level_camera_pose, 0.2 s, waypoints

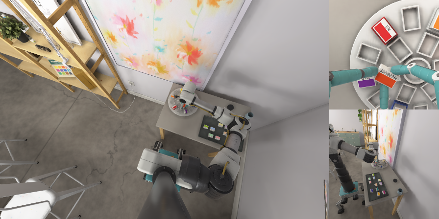R 158 1063 444, 0 100 0, 55 0 83, 25, tips 0 -18 199, 17 10 199, -17 10 199. Base. Camera 1129, 0 93 36, 100 0 0
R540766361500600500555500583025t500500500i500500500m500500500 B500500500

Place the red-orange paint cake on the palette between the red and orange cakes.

R534766364500600500570500571010t500508498i486494495m514494495
